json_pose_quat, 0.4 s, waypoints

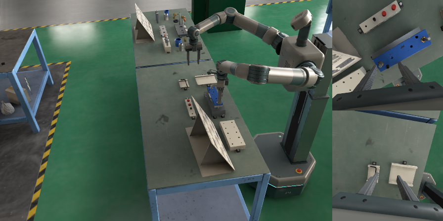R 690 -359 163, 0 0 -100, -100 -5 0, 67. L 570 66 116, 0 0 -100, -33 -94 0, 76. Base. Camera 1010 1671 1360, -3 -78 -63, -100 8 -5
{"right": {"position": [0.690, -0.359, 0.163], "rotation": [0.001, 0.725, -0.689, 0.000], "gripper": 0.067}, "left": {"position": [0.570, 0.066, 0.116], "rotation": [0.000, -0.986, 0.166, 0.002], "gripper": 0.076}, "base": [0.000, 0.000, 0.000]}

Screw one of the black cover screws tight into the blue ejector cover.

{"right": {"rotation": [0.002, 0.725, -0.689, 0.001]}, "left": {"position": [0.571, 0.066, 0.116], "rotation": [-0.001, -0.937, -0.350, 0.001]}}
